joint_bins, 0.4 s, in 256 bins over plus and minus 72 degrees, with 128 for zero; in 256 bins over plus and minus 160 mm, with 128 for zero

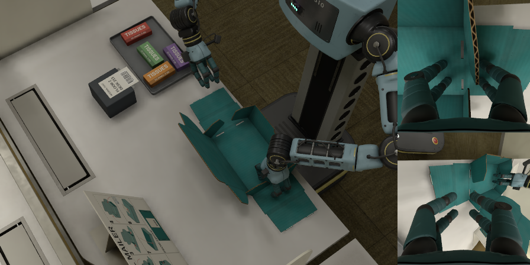R joints 30 67 -57 119 -86 49 125, 369 -130 863, 3 67 -74, 3 74 67, 21, tips 19 -19 131, 19 18 131, -19 19 131, -19 -19 131. L joints 40 57 -70 108 57 -76 -43, 393 241 767, 1 0 -100, 5 100 0, 55, tips 18 35 131, 19 -36 131, -19 -32 131, -19 35 131. Torso joints 712. Base. Camera 948 687 2316, -27 -41 -87, -82 57 -2

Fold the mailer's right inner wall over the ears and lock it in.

118 122 125 107 135 121 102 50 128 128 128 128 128 128 128 128 128 128 128 128 128 128 128 128 128 128 128 92 128 128 128 128 129 128 128 126 128 128 128 128 128 128 128 128
